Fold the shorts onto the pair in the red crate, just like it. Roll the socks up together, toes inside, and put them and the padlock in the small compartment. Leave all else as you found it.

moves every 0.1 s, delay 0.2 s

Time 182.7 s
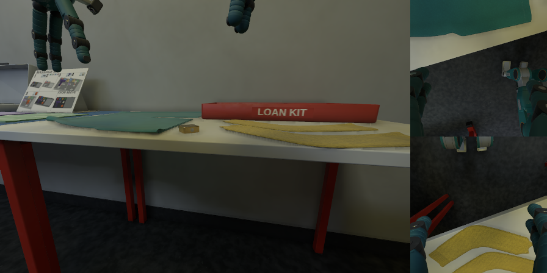C513 R525478297500600500414500551126t500425646i512574647m488574647e592431264 L436482335500600500586500448126t500575645i512426647m488426647e378448292 E532512

hold
R500498500 L500498500
R500494500e500503504 L500494500e500501503
R500488500e500503506 L500488500e500499505
R500483500e498497505 L500483500e500494505
R500478500e497492503 L500479500500500500500e501491505
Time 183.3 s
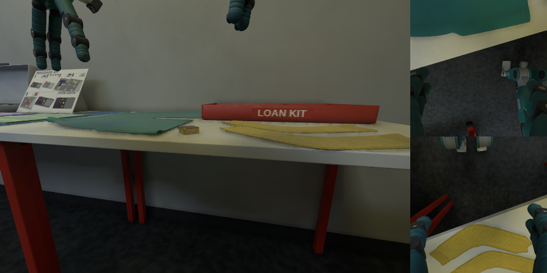C513 R525477296500600500414500551126t500425646i512574647m488574647e592433264 L435482335500600501586500448126t500575645i512426647m488426647e378450293 E532512

R499476499501500499500e496489502 L500477500e501489505
R499478499e497488501 L500479499500500500500e501487504
R500480500e498486500 L500480500e500485501
R500482500e499486499 L500482500e500484500
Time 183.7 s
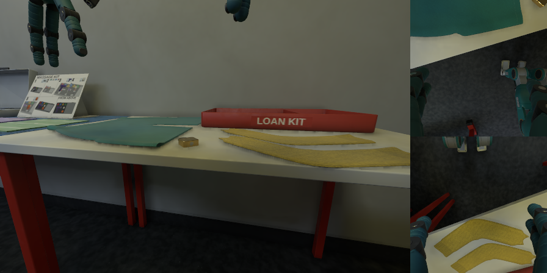C513 R525475295500600501414500551126t500425646i512574647m488574647e590438265 L435480334500600501586500448126t500575645i512426647m488426647e378454295 E532512

R500482500e498485498 L500483500500500500500e499484500
R500481500e498484498 L500480500e499483500
R500478499e497482497 L500478500501500499500e499481500
R500478499501500500500e497480496 L500478499e499478498
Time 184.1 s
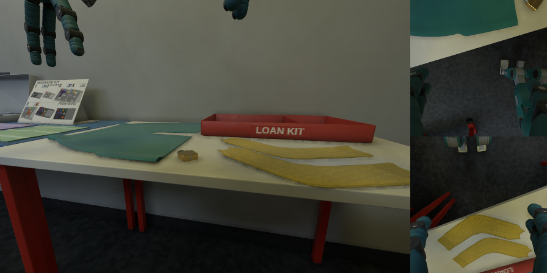C513 R524475295500600501414500551126t500425646i512574647m488574647e589440264 L434480333500600501586500448126t500575645i512426647m488426647e378455294 E532512

R499479500e497480495 L500480499e499477498
R499478500e496480495 L500479499e499476498
R500477500e496478494 L500477500e499473497
R500478499e495479493 L500478500e499472496
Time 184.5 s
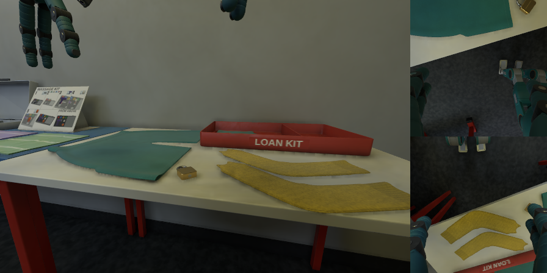C513 R523476293500600502414500551126t500425646i512574647m488574647e587442261 L434481332501600502586500449126t500575645i512426647m488426647e377457293 E532512

R500479499e495479492 L500479500e499472495
R500481500e495481491 L501481500e498474494
R500484500e494484491 L500484499500501500500e498473493
R500482500e492484489 L500483500e498469492
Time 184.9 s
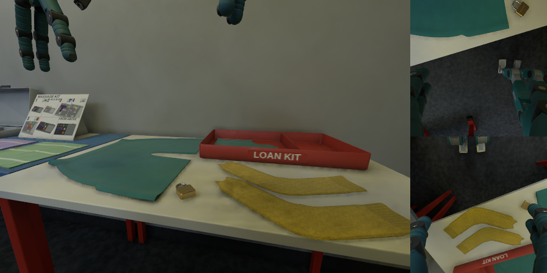C513 R523478292500600501414500551126t500425646i512574647m488574647e584444256 L433483331501600502586500449126t500575645i512426647m488426647e376457290 E532512

R501485500e491485487 L501485501e499464489
R501491501499500500500e491489486 L502490501499500500500e501462488
R501499502498500501500e493500493 L501498502e503474493
R502503503e498507500 L501502502499500501500e503490499
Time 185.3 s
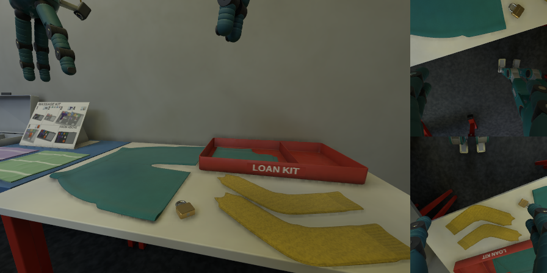C513 R522483291501600501414500551126t500425646i512574647m488574647e581450251 L433488330501600502585501448126t500575645i512426647m488426647e375456286 E532512

R501504502
hold
hold
L499498499
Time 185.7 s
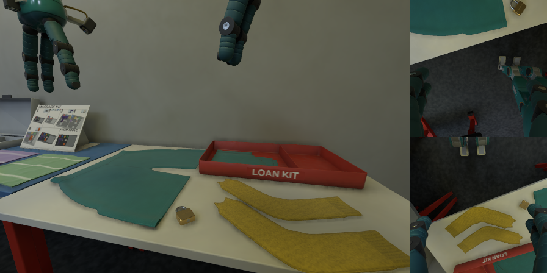C513 R523488292499600499414500551126t500425646i512574647m488574647e579454249 L433492330499600500586501448126t500575645i512426647m488426647e376451284 E532512

E498506
E489527
E477555
E467577
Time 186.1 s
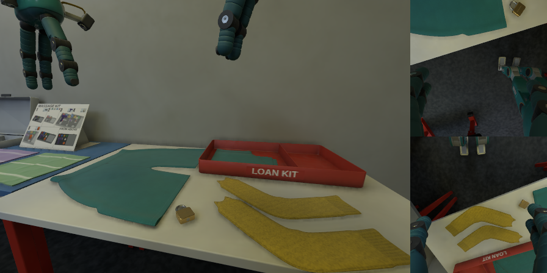C513 R522487292500600500414500551126t500425646i512574647m488574647e579454250 L432491330499600500586501449126t500575645i512426647m488426647e376451283 E531513

E466580
E474560
hold
hold
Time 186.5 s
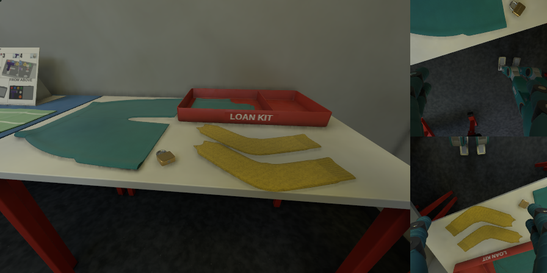C531 R514480294500600500408500539126t500425646i512574647m488574647e575447260 L420485321499600500592501460126t500575645i512426647m488426647e370445267 E524531

hold
hold
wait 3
E513501
E538505
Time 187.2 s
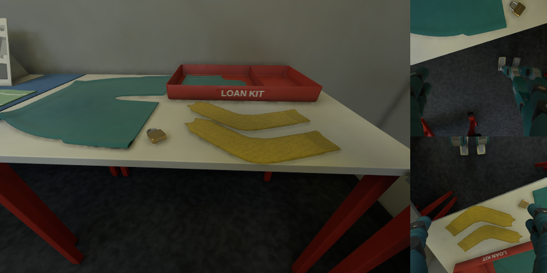C535 R512479295500600500407500536126t500425646i512574647m488574647e574445263 L417483318499600500593501463126t500575645i512426647m488426647e369443263 E522535

E567508
E583510
E579510
E554507
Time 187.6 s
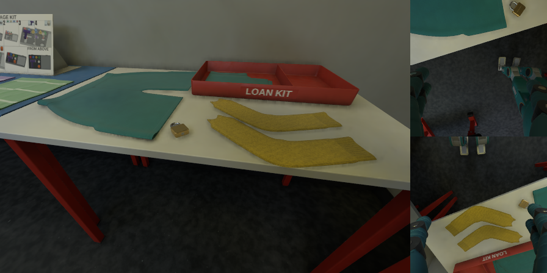C536 R523478292500600500415500552126t500425646i512574647m488574647e579445249 L434483332499600501585501447126t500575645i512426647m488426647e377443286 E532536

hold
hold
hold
hold
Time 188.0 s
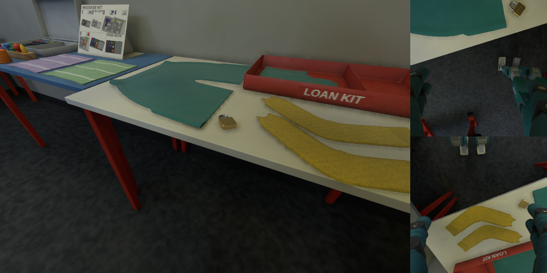C538 R537478286500600500429500570126t500425646i512574647m488574647e581444231 L459482345500600501571501429126t500575645i512426647m488426647e393442313 E545538

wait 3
B501501501
B502504502
B504507503
B506511505
B507514506
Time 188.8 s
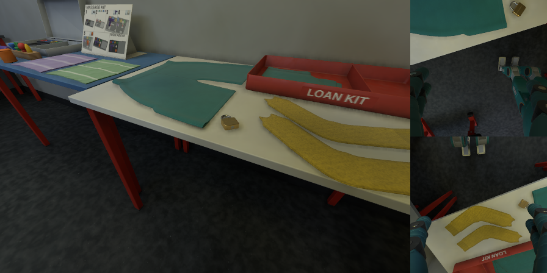C538 R537477286500600500429500571126t500425646i512574647m488574647e581444231 L460482345500600501570501429126t500575645i512426647m488426647e393442314 E546538

B509517507
B510519509
B512522511
B513524511
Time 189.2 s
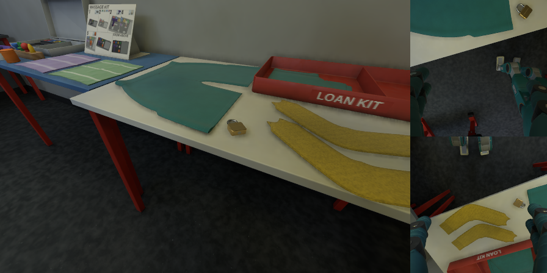C538 R537478286500600500429500571126t500425646i512574647m488574647e581444231 L460482345500600501570501429126t500575645i512426647m488426647e393442314 E546538

B514527512
B515529513
B517531515
B518533515
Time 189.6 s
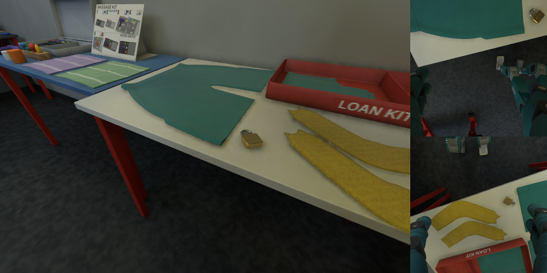C538 R537478286500600500429500571126t500425646i512574647m488574647e581444231 L460482345500600501570501429126t500575645i512426647m488426647e393442314 E546538

B518535516
B519536517
B519537517
B520538517
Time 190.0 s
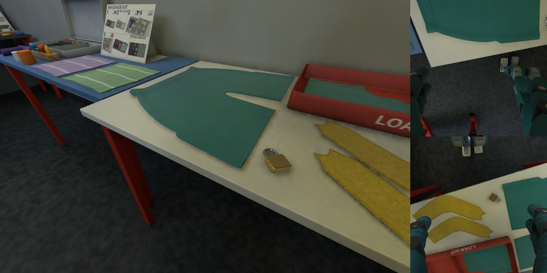C538 R537478286500600500429500571126t500425646i512574647m488574647e581444231 L460482345500600501570501429126t500575645i512426647m488426647e393442314 E546538

B520539518
B521539519
B521539518
B521539518
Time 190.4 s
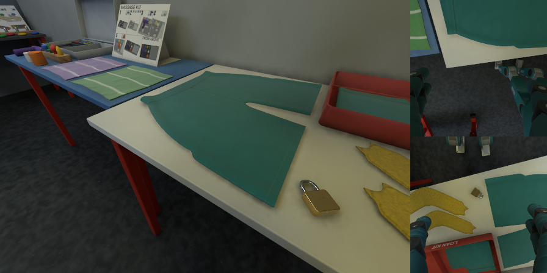C538 R537477286500600500429500571126t500425646i512574647m488574647e581444231 L460482345500600501570501429126t500575645i512426647m488426647e393442314 E546538

B520539518
R500500500 B520539518
B520538517
B519536516
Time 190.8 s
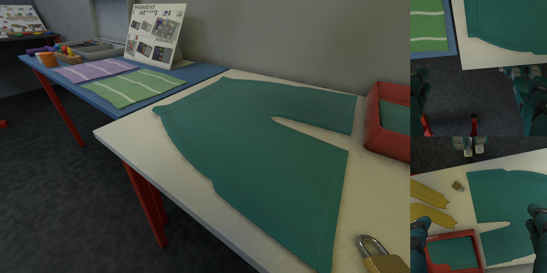C538 R537478286500600500429500571126t500425646i512574647m488574647e581444231 L460482345500600501570501429126t500575645i512426647m488426647e393442314 E546538

B518535516
B517533515
B517531515
B516529514
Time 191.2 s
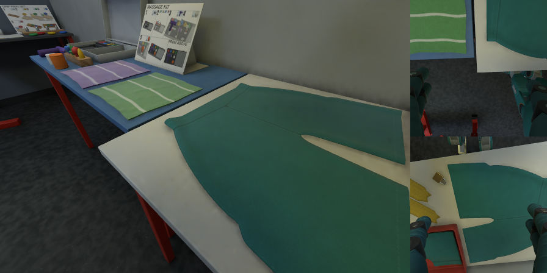C538 R537478286500600500429500571126t500425646i512574647m488574647e581444230 L460482345500600501570501429126t500575645i512426647m488426647e393442314 E546538

B514527513
B513525511
B512523510
B511520509
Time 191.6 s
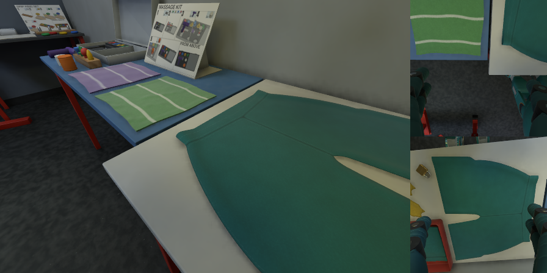C538 R537478286500600500429500571126t500425646i512574647m488574647e581444230 L460482345500600501570501429126t500575645i512426647m488426647e393442314 E546538

B509516508
B507514507
B506511505
B504508503
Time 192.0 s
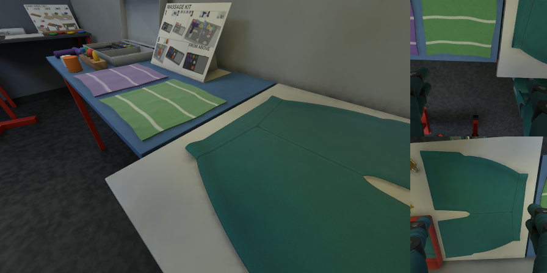C538 R537478286500600500429500571126t500425646i512574647m488574647e582444230 L460482345500600501570501429126t500575645i512426647m488426647e393442314 E546538

B503505502
hold
hold
hold
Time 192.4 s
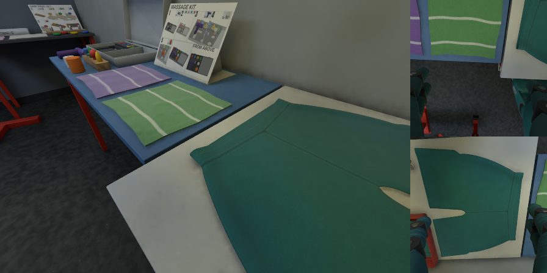C538 R537478286500600500429500571126t500425646i512574647m488574647e582444230 L460482345500600501570501429126t500575645i512426647m488426647e393442314 E546538

hold
hold
hold
hold
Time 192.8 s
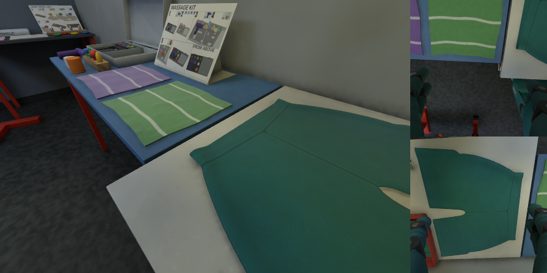C538 R537477286500600500429500571126t500425646i512574647m488574647e581444231 L460482345500600501570501429126t500575645i512426647m488426647e393442314 E546538

hold
E491500
E466500
E432500
E400500
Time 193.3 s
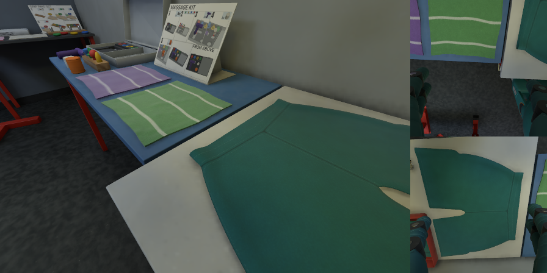C538 R537478286500600500429500570126t500425646i512574647m488574647e581444231 L459482345500600501571501429126t500575645i512426647m488426647e393442313 E545538

E380500
E376500
E389500
E419500
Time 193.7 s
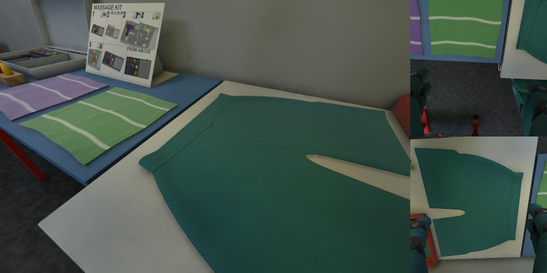C538 R515478295500600500408500540126t500425646i512574647m488574647e576444260 L421482322499600501591501459126t500575645i512426647m488426647e370442269 E524538

E454500
hold
hold
hold
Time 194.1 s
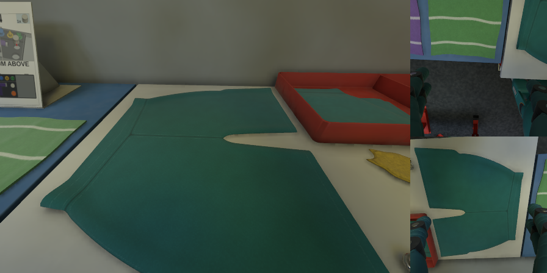C538 R488478295500600500400500501126t500425646i512574647m488574647e558444287 L391482283499600500600501498126t500575645i512426647m488426647e365442215 E501538

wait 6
L501501500
hold
L501500501e498502502
Le498502503
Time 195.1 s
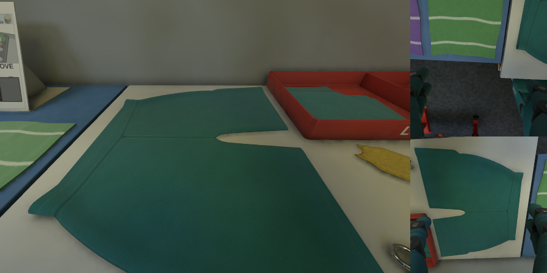C538 R487478295500600500400500499126t500425646i512574647m488574647e557444288 L390482281499600500600501501126t500575645i512426647m488426647e366442211 E500538

L500500501500501500500
L500500500e497502501
Le498505503
L501500501e497506503
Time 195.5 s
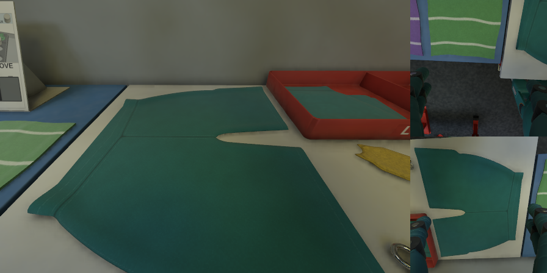C538 R487477295500600500400500499126t500425646i512574647m488574647e557444288 L390481281499600501600501500126t500575645i512426647m488426647e366443212 E500538

Le497508504
L501499500e497511505
R502501501 L502500501e497511508
R507501504500502500500e509494498 L507500507501500500500e499507511
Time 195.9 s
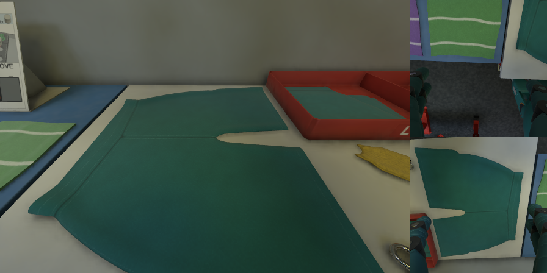C538 R487477295500600500400500499126t500425646i512574647m488574647e557444288 L390482281499600501600501501126t500575645i512426647m488426647e365446213 E500538

R514501508500503500500e518486496 L513500514502501500500e500508517
R522503511500505500500e525485495 L520501519503501500500e500518528
R529504515500507500500e530485493 L526502525505501500500e503525538
R533502517500508500500e532488492 L529500529506500500500
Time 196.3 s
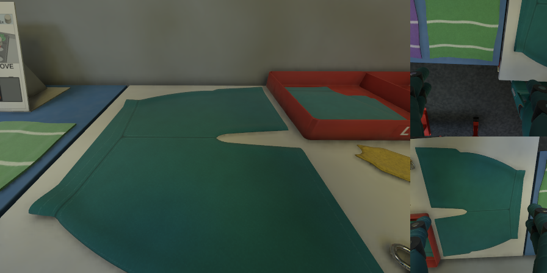C538 R490478296500600500400500501126t500425646i512574647m488574647e561442287 L392482283499600502600501501126t500575645i512426647m488426647e364450218 E500538

R535504518500508500500e531497494 L531501531506500500500
R536505519500508500500 L531502532506500500500
R536503520500508500500 L531502531506500500500
R536504519500508500500 L531502530506500500500
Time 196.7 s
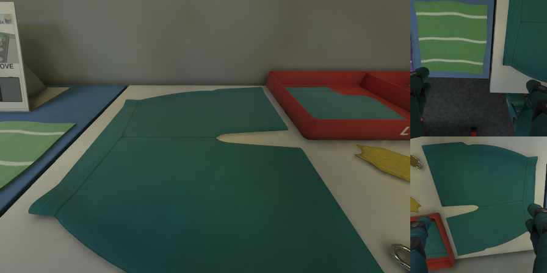C538 R503480304500600500401500512126t500425646i512574647m488574647e574438285 L404483296499600510600500500126t500575645i512426647m488426647e367460237 E500538

R536505519500508500500 L531502531507500500500
R536504519500509500500 L531502531507500500500
R536504519500509500500 L531502531506501499500
R536505519500508500500 L530502531506501499500
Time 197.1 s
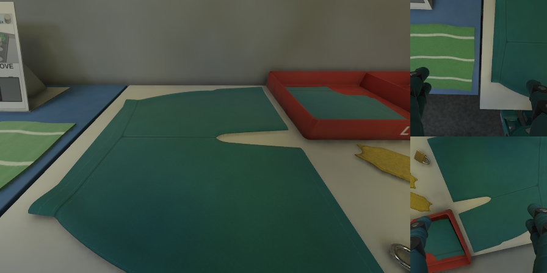C538 R519481312500600500403500524126t500425646i512574647m488574647e586440282 L417484310499598519600501501126t500575645i512426647m488426647e374465253 E500538

R535504519500508499500e518501492 L530502531507500500500
R536504518500508499500e516500492 L531502531507500500500
R535504518500508500500 L531502530506500499500e521495519
R532504517500508500500 L528502527506500500500e517487513
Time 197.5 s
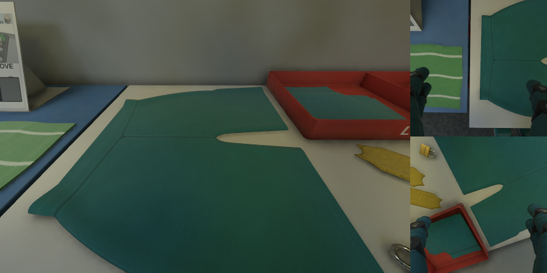C538 R535483321500600500407500537126t500425646i512574647m488574647e595442279 L430484324499596527600501500126t500575645i512426647m488426647e384467265 E500538

R528504515501507500500 L524502524505500500500e515490512
R521502511501505500500 L518501519504500499500
R515502508500503499500 L512502512503500499500
R507499504 L505499506
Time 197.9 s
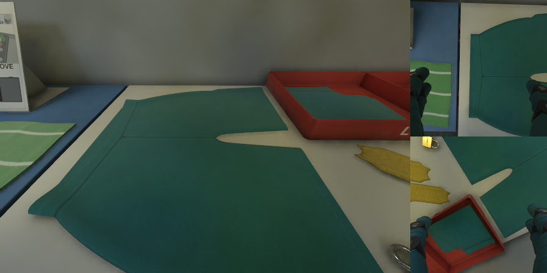C538 R549485329499600500412499547126t500425646i512574647m488574647e600443277 L442485337499594535600501500126t500575645i512426647m488426647e393463272 E500538

hold
R499500499500500500500
hold
R500503501 L500503501
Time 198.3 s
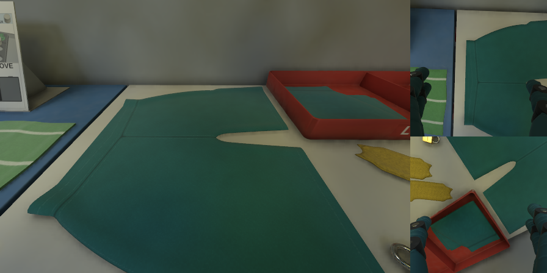C538 R553485331500600500413500550126t500425646i512574647m488574647e601444276 L445485341500593537600500500126t500575645i512426647m488426647e395463275 E500538

R500512502499500500500e502518508 L500512502499500500500e501516506
R499522503498500500500e505536517 L500523502498500500500e501533514
R500531503497500500500e508548521 L500531502e500544519
R501527501e509547518 L500527502500500500500e499544517
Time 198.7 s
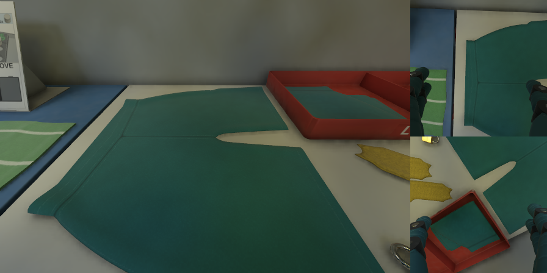C538 R553486331500600500413500550126t500425646i512574647m488574647e602446277 L445486341500593537600500500126t500575645i512426647m488426647e396465275 E500538

R500522499e507543514 L500521499e500539514
R500519498e504537512 L499518497e501534513
R500517498501500500500e503533511 L499516499e502531512
R500516499e503528508 L500515500e501527510
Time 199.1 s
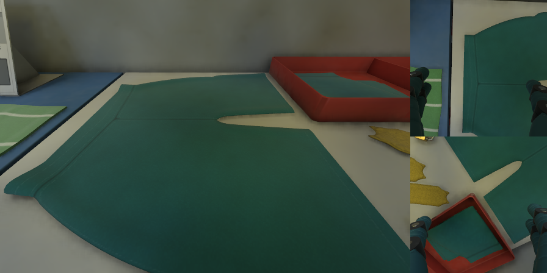C538 R553487332500600497413501550126t500425646i512574647m488574647e605453286 L445487342500594535600500500126t500575645i512426647m488426647e395472283 E500538

R500515500501500500500e503521506 L501514499501500500500e499521508
R500513499501500500500e503517505 L500513499e497516506
R500510498e502515504 L499510499501500501500e497513506
R500503499501500500500e501510503 L500503499501500500500e499508505
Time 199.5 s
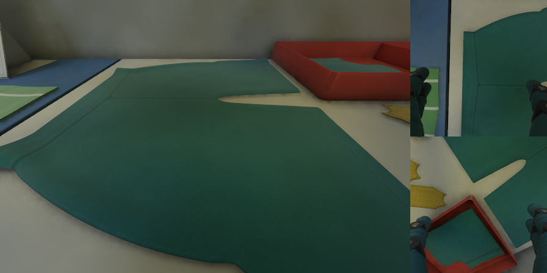C538 R553482333500600499413500550126t500425646i512574647m488574647e606454291 L445483343500593536600500500126t500575645i512426647m488426647e395472289 E500538

R500498500 L500498499501500500500
hold
hold
hold
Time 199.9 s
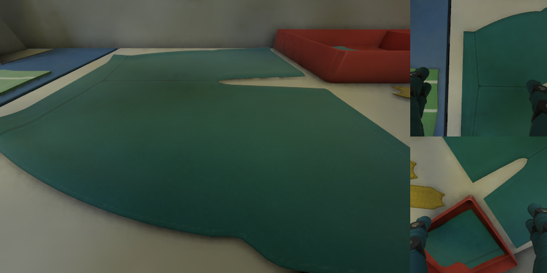C538 R553477334500600500413500550126t500425646i512574647m488574647e607451293 L445477344500593538600500500126t500575645i512426647m488426647e394468292 E500538

Rt500501500i500499500m500499500 Lt500499500i500501500m500501500
R498502505501499500500t500503501i500498501m500498501 L501502503
R497503510502498499500t500507503i500495502m500495502e497495502 L501502505t500497500i500503500m500503500e498495499
R495504516503497499500t500502501i500498501m500498501e495491502 L500504508499501500500t500495502i500504501m500504501e498492499
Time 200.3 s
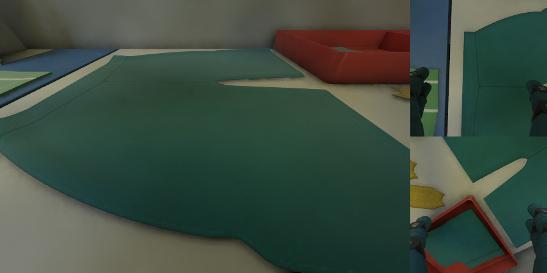C538 R553477334500600500413500550126t500425646i512573647m488573647e607451293 L445477344500593538600500500126t500575645i512426647m488426647e394468291 E500538

R493504521504496500500t500509503i500493502m500493502e494490503 L499505510t500497500i500503500m500503500e498493499
R492506525505494500500t500500498i500499499m500499499e492489503 L500506512499500500500t500495501i500504501m500504501e499493500
R493507526506494499500i500499498m500499498e491488503 L501507513t500486503i500511503m500511503e499491500
R493507527506494499500t500498497i500500498m500500498e490494505 L501508513499500500500t500498499i500503499m500503499e500490500
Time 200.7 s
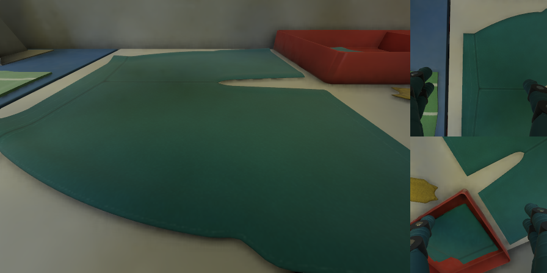C538 R551478341500600504411498546122t500431648i512569648m488569648e604448295 L445479347500593537600500500123t500571647i512430647m488430647e394466291 E500538

R492509526506494499500t500502499i500498499m500498499e489501507 L500509513t500494501i500505501m500505501e500492500
R492510526506494499500t500504500i500496500m500496500 L500509513499500500500t500505498i500497498m500497498e501496501
R493511526506494499500t500505501i500496501m500496501 L500511512t500500499i500501499m500501499
R494511525506494499500t500517502i500487502m500487502 L501511512499500499500t500499498
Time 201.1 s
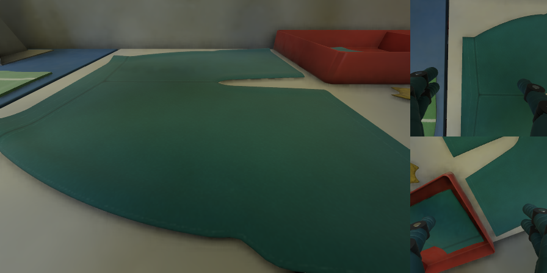C538 R547482352501599512407496537118t500432646i512567647m488567647e600445297 L445482353500594535600500500110t500563647i512437648m488437648e394462292 E500538

R495511524507494500500t500503500i500496500m500496500 L501511512t500496499i500503499m500503499
R495512524507494500500t500499499i500499499m500499499 L501512512499500500500t500496499i500503499m500503499
R494512524506494499500t500496498i500500498m500500498 L501512511t500497500i500504500m500504500
R495513523506494499500t500500499i500498499m500498499 L500513511499500500500t500498500i500505500m500505500
